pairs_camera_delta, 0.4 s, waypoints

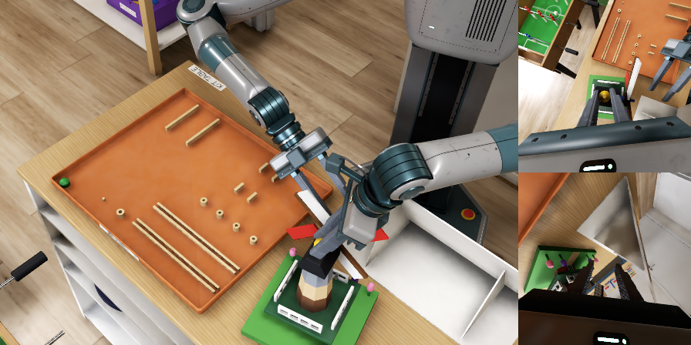R 170 73 1364, 58 81 6, 76 -51 -41, 51. L 111 129 1152, -40 51 77, 25 -74 62, 26. Base. Camera 2042, 1 -64 -77

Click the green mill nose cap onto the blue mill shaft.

R: position x=-61 y=-58 z=+58 rotation rx=+6.9 ry=-31.1 rz=+2.6 | L: position x=+0 y=-1 z=+1 rotation rx=+0.2 ry=+0.0 rz=+0.1 grip=-11 | base forward=+0 left=+0 turn_left=+0.0
